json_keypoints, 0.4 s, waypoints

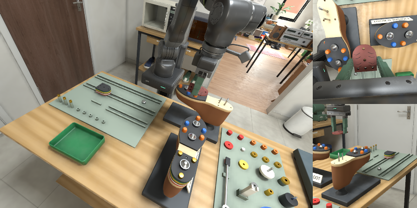R 527 281 276, -1 0 -100, 100 1 -1, 57. Base. Camera 982 286 541, -72 -22 -66, -42 89 15
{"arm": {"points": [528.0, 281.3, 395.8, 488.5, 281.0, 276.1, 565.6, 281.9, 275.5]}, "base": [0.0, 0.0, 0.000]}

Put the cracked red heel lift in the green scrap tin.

{"arm": {"points": [620.0, 170.0, 365.9, 586.3, 169.3, 245.9, 653.6, 170.7, 245.9]}, "base": [0.0, 0.1, 0.000]}
